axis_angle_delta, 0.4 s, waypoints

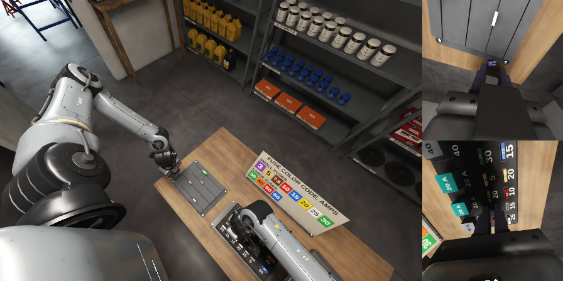R 300 26 66, 0 0 -100, -98 -19 0, 14. L 193 393 47, 0 0 -100, -94 -33 0, 29. Base. Camera 196 55 892, 26 40 -88, 84 -55 0

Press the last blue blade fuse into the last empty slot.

right position: -0.1 1.9 3.8; rotation: 0.46 -0.02 0.89 24.0
left position: 0.0 0.0 0.0; rotation: 0.11 0.02 -0.99 0.2
base: 0.0 0.0 0.0
